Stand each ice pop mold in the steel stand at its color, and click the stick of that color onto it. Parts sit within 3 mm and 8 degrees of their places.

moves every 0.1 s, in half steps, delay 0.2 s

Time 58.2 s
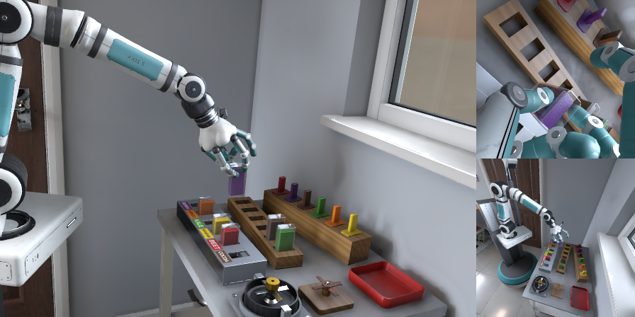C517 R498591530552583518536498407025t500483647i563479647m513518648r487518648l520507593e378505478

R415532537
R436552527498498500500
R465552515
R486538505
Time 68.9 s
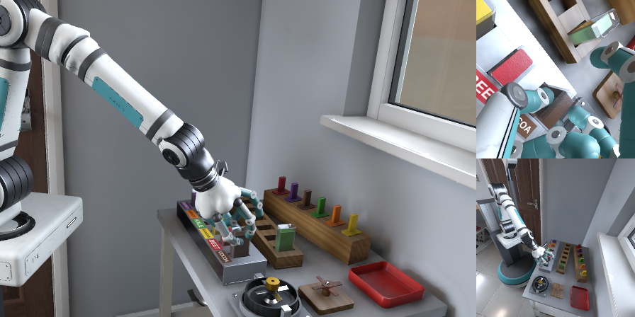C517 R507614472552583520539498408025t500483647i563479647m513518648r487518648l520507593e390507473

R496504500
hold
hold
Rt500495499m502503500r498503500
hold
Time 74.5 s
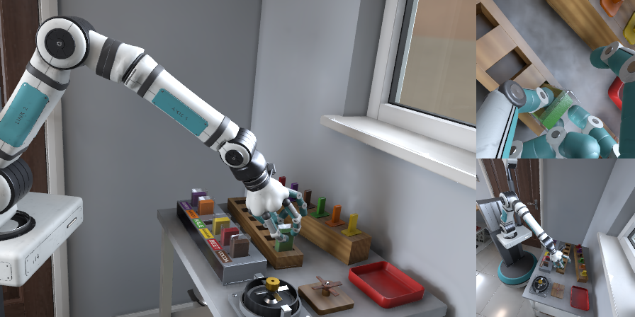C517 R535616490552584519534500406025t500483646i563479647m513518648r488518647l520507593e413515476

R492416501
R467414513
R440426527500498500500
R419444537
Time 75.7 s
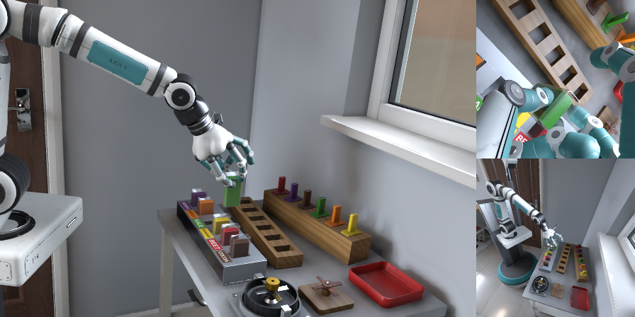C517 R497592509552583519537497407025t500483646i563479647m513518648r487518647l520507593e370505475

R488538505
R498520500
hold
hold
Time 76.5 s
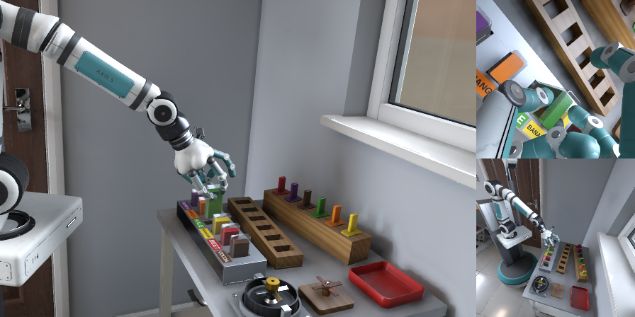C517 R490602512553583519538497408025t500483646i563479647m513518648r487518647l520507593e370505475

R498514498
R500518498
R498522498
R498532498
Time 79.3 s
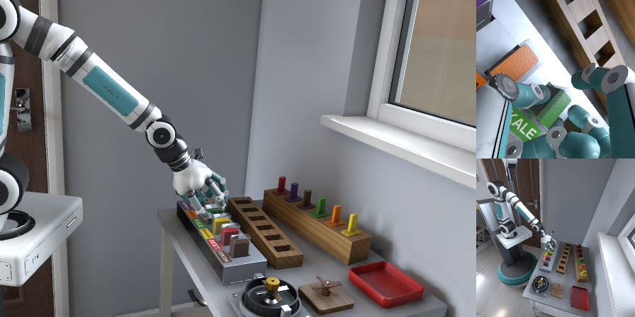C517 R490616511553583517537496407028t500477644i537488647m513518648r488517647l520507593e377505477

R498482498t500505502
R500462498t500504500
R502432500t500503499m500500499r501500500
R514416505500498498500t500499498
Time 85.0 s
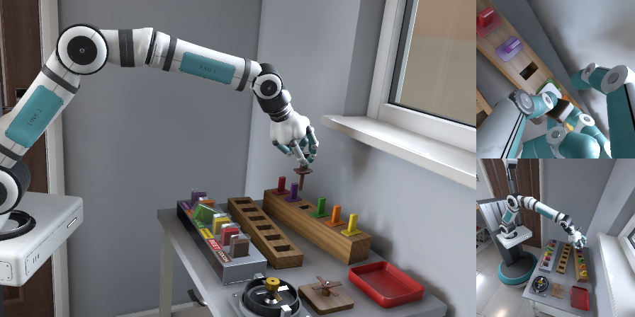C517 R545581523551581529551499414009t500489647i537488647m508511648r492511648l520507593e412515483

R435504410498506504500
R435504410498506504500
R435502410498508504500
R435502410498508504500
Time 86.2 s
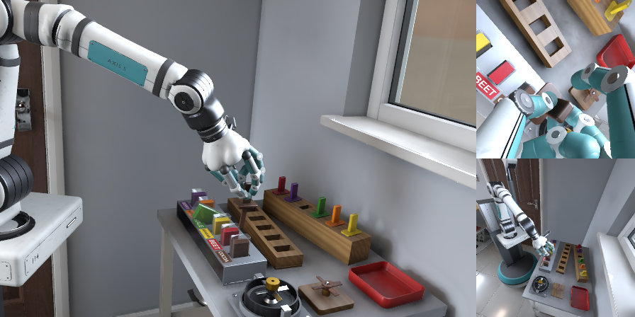C517 R508587472550584520539499408009t500489647i537488647m508511648r492511648l520507593e380505474

hold
hold
R498502500498500498500
R496508500498498496500
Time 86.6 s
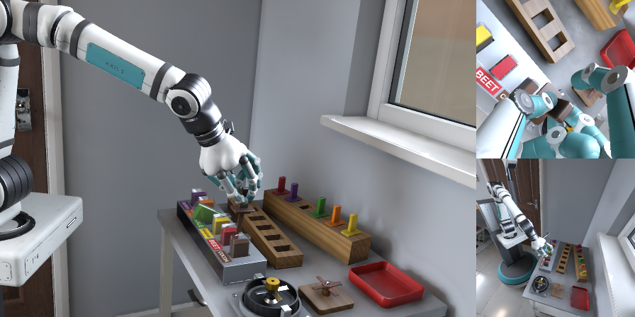C517 R508588471549585519538499407009t500489647i537488647m508511648r492511648l520507593e380505474

R496520500
R498534500
R498546500
R498552498
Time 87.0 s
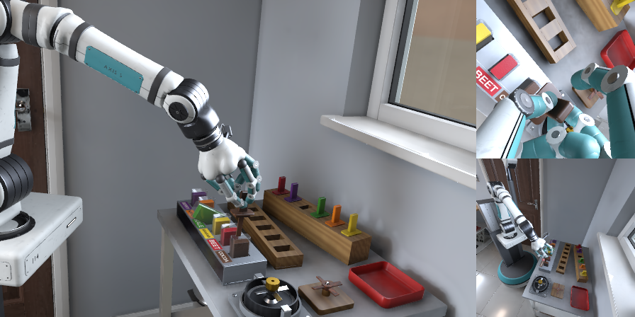C517 R507592472551584519539498408009t500489647i537488647m508511648r492511648l520507593e381505474

R498544498
R498532498
R500518500
R500510500
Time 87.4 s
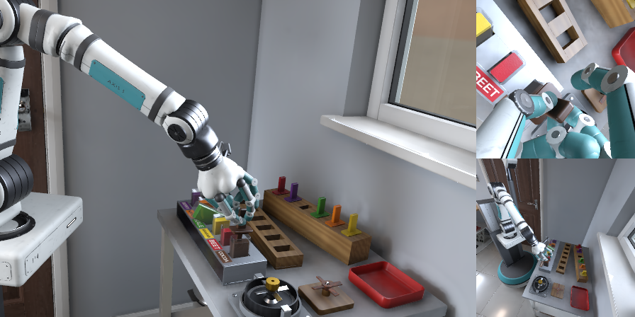C517 R508602472550584519539498408009t500489647i537488647m508511648r492511648l520507593e385506474

R500506500502500496500
R496504498505500492500
R492504497505500490500
R492504497505500490500
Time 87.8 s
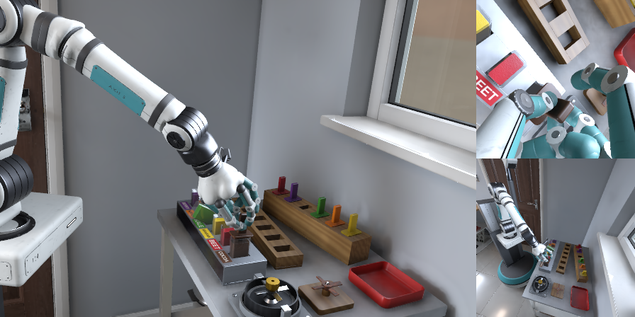C517 R508604472553582520539498408009t500489647i537488647m508511648r492511648l520507593e385506473

R496504498
hold
hold
R498502500
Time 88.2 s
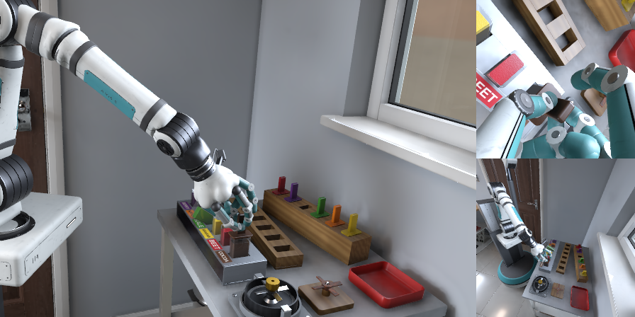C517 R507604472556580522538498408009t500489647i537488647m508511648r493511647l520507593e384506473

Rt500494500m502503500r498503500
hold
hold
Rt500494500m502503500r497503500
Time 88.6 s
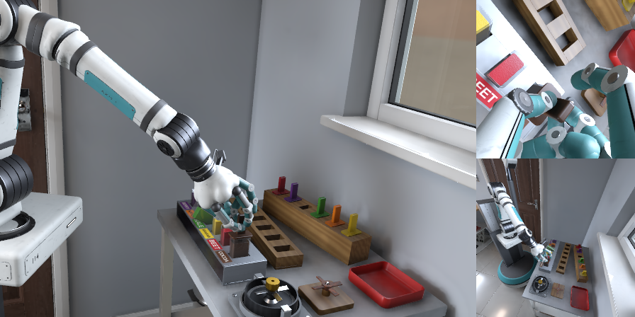C517 R507604472556580522538499408013t500485647i537488647m509512647r492512647l520507593e384506473

Rt500494500m502503500r497503500
Rt500496500m502503500r497503500
Rt500499500m502503500r498503500
Rm502503500r498503500
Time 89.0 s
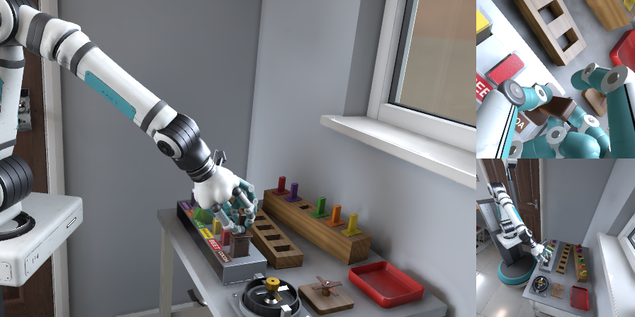C517 R507605472556580522538499408023t500479647i537488647m511515647r489515647l520507593e384506473

hold
Rm501501500
Rm501501500
Rm500500499
hold
R498496498
R498484498
R498466498
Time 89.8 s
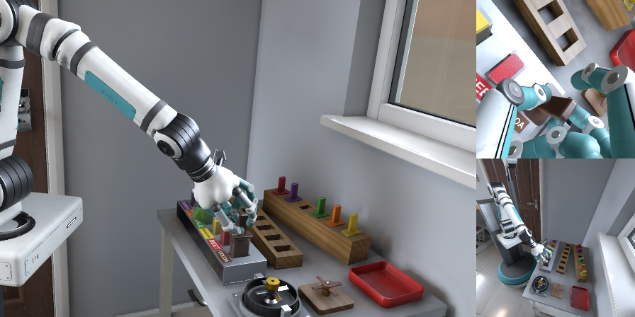C517 R507604472556580522539499408027t500479647i537488647m513517646r487518647l520507593e384506473

R500436502
R503420512
R514438545500498500500
R527470583500494500500
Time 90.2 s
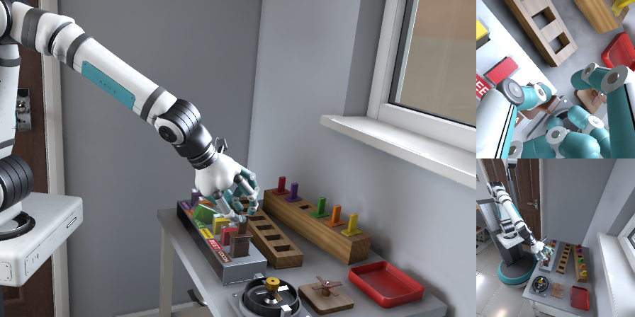C517 R508593473556580522538498408027t500479647i537488647m513517646r487518647l520507593e379505474

R536494601500494500500
R538502603500494500500
R536506603502494500500
R536508603502494500500
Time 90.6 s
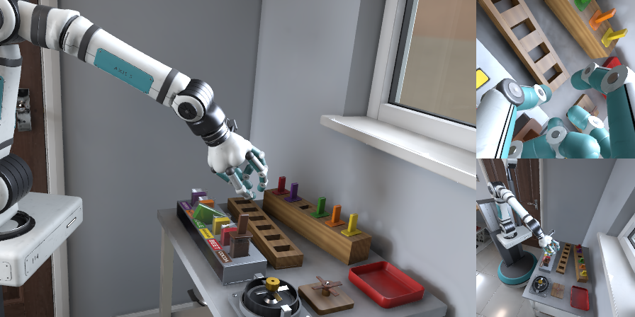C517 R515590492555580524542498409027t500479647i537488647m513517646r487518647l520507593e384506476

R536508603502494500500
R536508603502494500500
R534508603502492500500
R534508603
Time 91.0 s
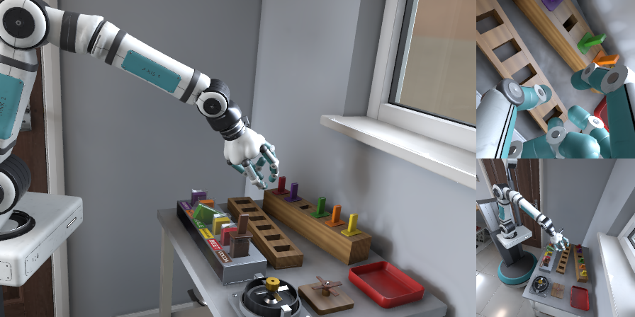C517 R523592515553580526546499411027t500479647i537488647m513518646r487518647l520507593e395508480

R536506601502494498500
R536506601502494498500
R536508601500492500500
R534510603500492500500
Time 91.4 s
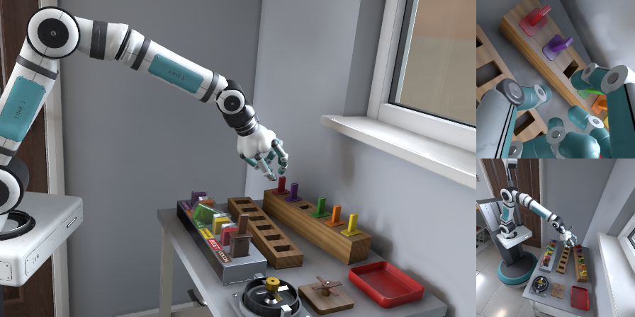C517 R532594540552580529550499413027t500479647i537488647m513517646r487518647l520507593e406513487

R532512597502494500500
R529514587502496500500
R519518558
R509520531502498498500
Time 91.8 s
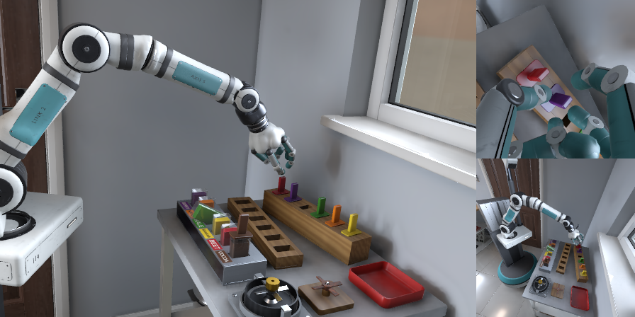C517 R538597558550581531553500415027t500479647i537488647m513518646r487518647l520507593e417520497

R503510508
R498502500
hold
hold
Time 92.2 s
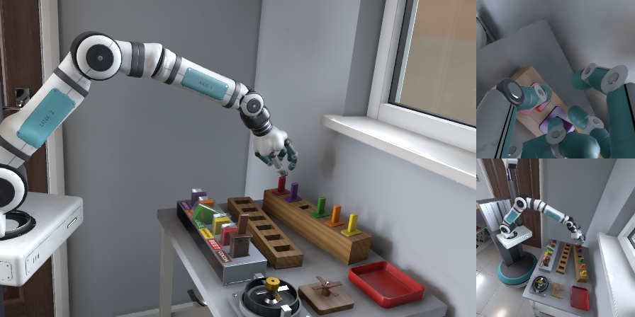C517 R540600562550581532554500416027t500479647i537488647m513517646r487518647l520507593e420523499

R498506498
R496518498498498500500
R496534498
R498546498500500500500
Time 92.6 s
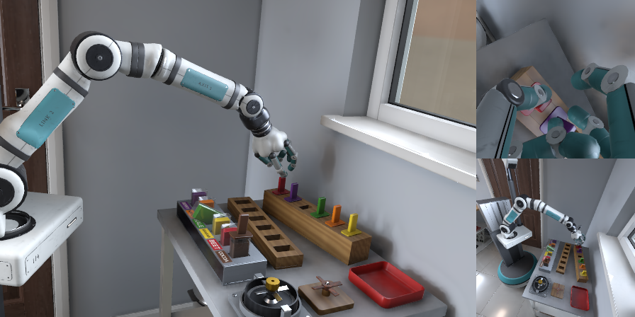C517 R539603562550581532555499416027t500479647i537488647m513517646r487518647l520507593e420523499

R498544498
R498532498
R498514498
hold
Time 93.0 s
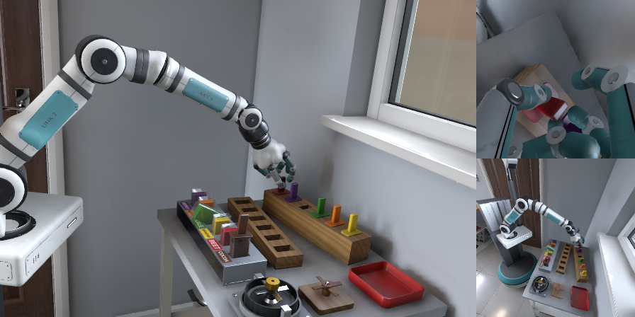C517 R540611562550581532554500416027t500479647i537488647m513518646r487518647l520507593e422525500

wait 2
Rt500506501m497497500r502497500
hold
Rm498497500r502497500
Rt500507499m498496500r502497500
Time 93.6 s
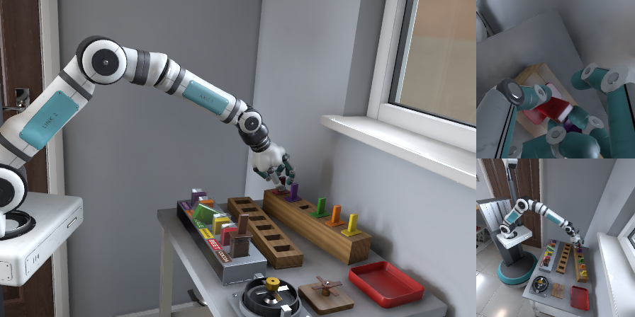C517 R539612562550581532554500416024t500482648i537488647m512517647r488517647l520507593e422525500

Rm498496500r503497500
Rr503497500
Rt500502499m497497500r503496500
Rt500502498m497497500r502496499
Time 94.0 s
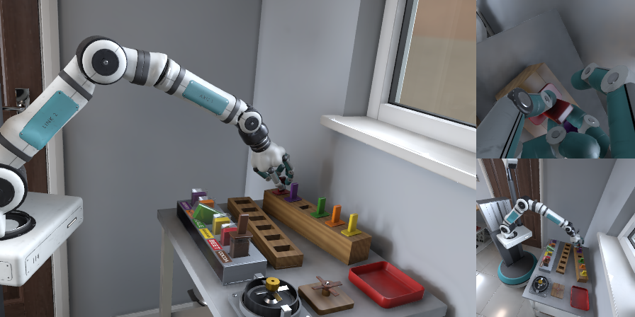C517 R539612562550581532554500416014t500489648i537488647m510513647r490514647l520507593e422525500

Rt500503497r503495499
Rt500505496m497496499r504493497
Rt500506496m497494498r504493496
Rt500507496m497493497r504493496
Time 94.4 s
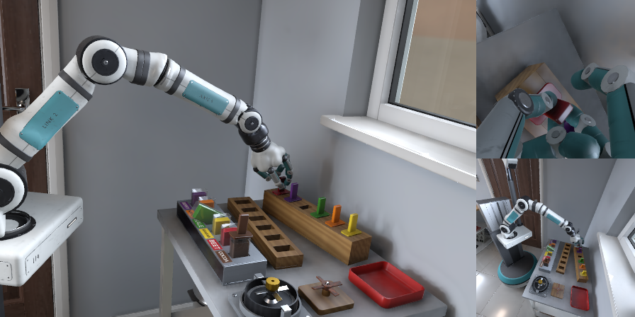C517 R539612562550581532554500416010t500488647i537488647m508512648r492512648l520507593e422525500

R496496498t500508497
R496482498
R498464500
R498434500
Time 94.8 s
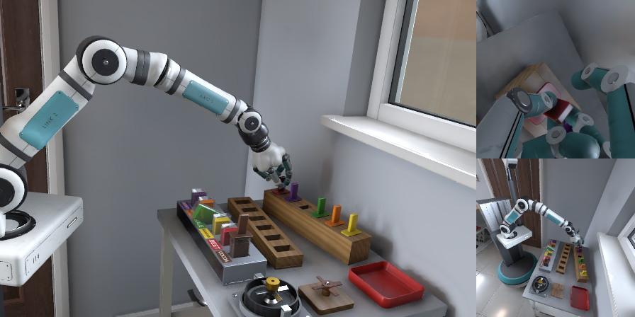C517 R539612562550581532554500416009t500488647i537488647m507510648r492510647l520507593e422525500

R498408498
R495392490
R490394479500502502500
R474416450500504502500
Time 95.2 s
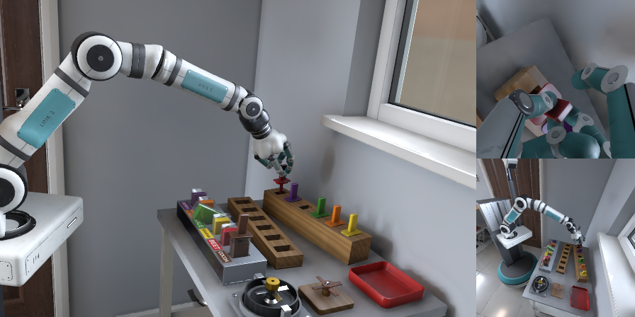C517 R539597562550581532554499416009t500489648i537488647m507510648r492510647l520507593e418521498

R460444420498504502500
R452472402498506502500
R450490400498506502500
R450500400498506502500
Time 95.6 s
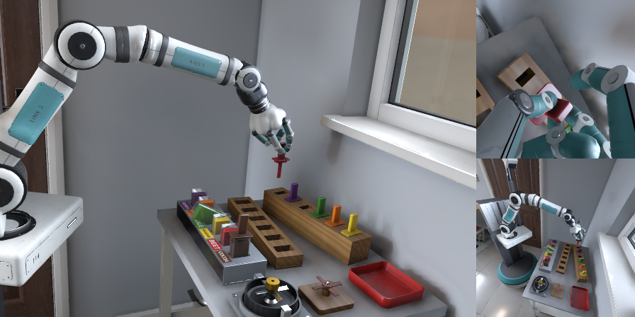C517 R532581547550582529552499414009t500489648i537488647m507510648r492510647l520507593e408514490

R450502398498506502500
R448502397498508504500
R448502397498508504500
R450502398498506504500
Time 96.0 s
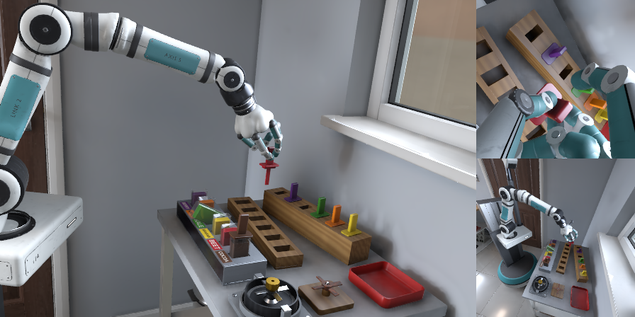C517 R523582528550582527548499412009t500489648i537488647m507510648r492510647l520507593e394508482

R450504398498506504500
R448504397498508502500
R448504399498508502500
R452508404498506504500
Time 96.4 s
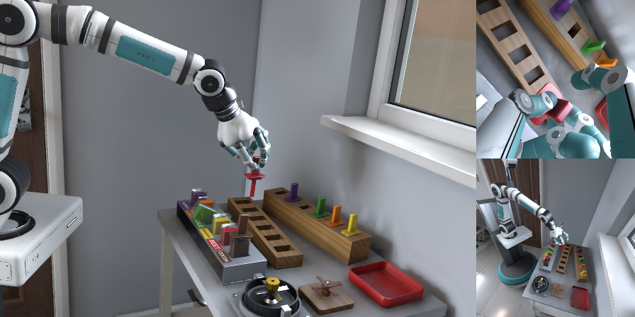C517 R513583507550584524544499410009t500489648i537488647m507510648r492510647l520507593e382506477

R457514412498506504500
R471518437
R483518466
R493514487
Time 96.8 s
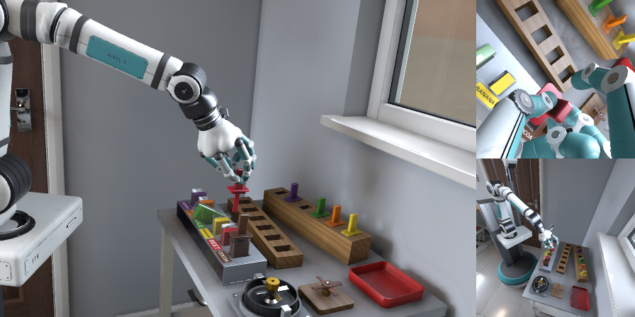C517 R503585488550584521540499408009t500489648i537488647m507510648r492510647l520507593e374505475

R498504496498502500500
hold
hold
R496502498504500500500
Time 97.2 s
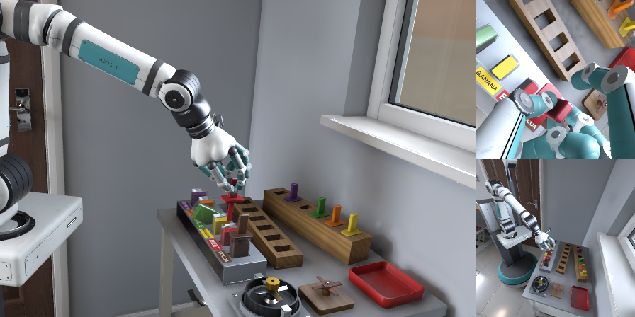C517 R502588485550585519539498408009t500489648i537488647m507510648r492510647l520507593e373505475

R496508496506500500500
R498522496506500500500
R498534498
R498548498
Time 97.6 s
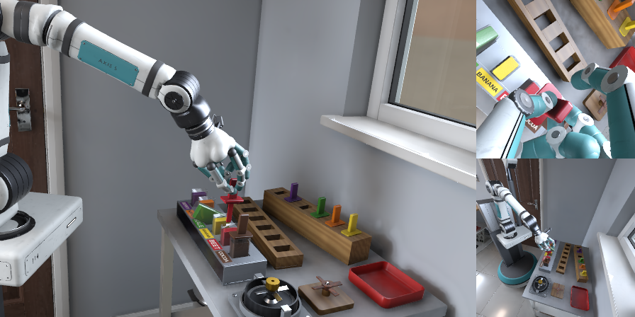C517 R502590485549584522539501408009t500489648i537488647m507510648r492510647l520507593e374505475

R498552498
R498544498
R498532498
R500518500
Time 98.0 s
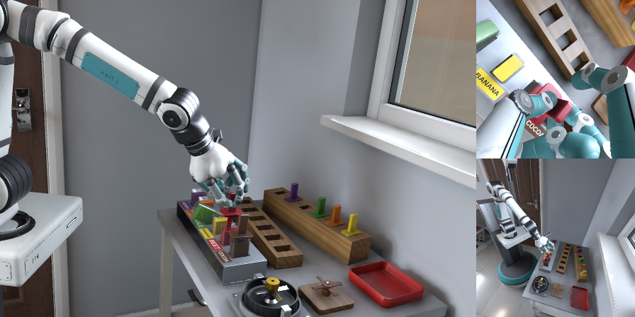C517 R502599485549584522539501408009t500489648i537488647m507510648r492510647l520507593e378505475

R502510500
R500506500502500496500
R496504498503500492500
R492504497503500490500
